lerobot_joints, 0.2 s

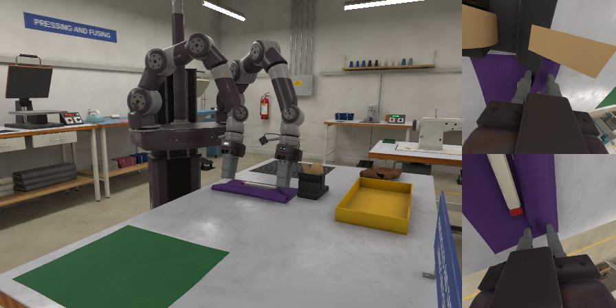R joints -48 27 32 98 -31 33 46, 336 23 906, 14 -26 -96, 47 -83 29, 32. L joints -1 43 14 93 36 26 -2, 517 126 907, 14 -26 -96, 47 -83 29, 32. Torso joints 741. Base. Camera 1305 -525 1195, -85 49 -19, 50 87 0
{"right_j1.pos": -47.7, "right_j2.pos": 27.0, "right_j3.pos": 32.4, "right_j4.pos": 97.8, "right_j5.pos": -30.8, "right_j6.pos": 32.6, "right_j7.pos": 46.2, "right_grip.pos": 34, "left_j1.pos": -0.9, "left_j2.pos": 42.6, "left_j3.pos": 14.4, "left_j4.pos": 92.9, "left_j5.pos": 35.6, "left_j6.pos": 26.1, "left_j7.pos": -1.5, "left_grip.pos": 34, "t1.pos": 740.7, "forward.pos": 0.0, "left.pos": 0.0, "turn_left.pos": 0.0}

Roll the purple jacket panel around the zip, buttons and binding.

{"right_j1.pos": -48.5, "right_j2.pos": 28.5, "right_j3.pos": 33.3, "right_j4.pos": 96.5, "right_j5.pos": -32.7, "right_j6.pos": 32.4, "right_j7.pos": 48.8, "right_grip.pos": 34, "left_j1.pos": -0.3, "left_j2.pos": 43.1, "left_j3.pos": 16.5, "left_j4.pos": 91.9, "left_j5.pos": 41.3, "left_j6.pos": 24.8, "left_j7.pos": -7.8, "left_grip.pos": 34, "t1.pos": 740.7, "forward.pos": 0.2, "left.pos": 0.1, "turn_left.pos": 0.0}
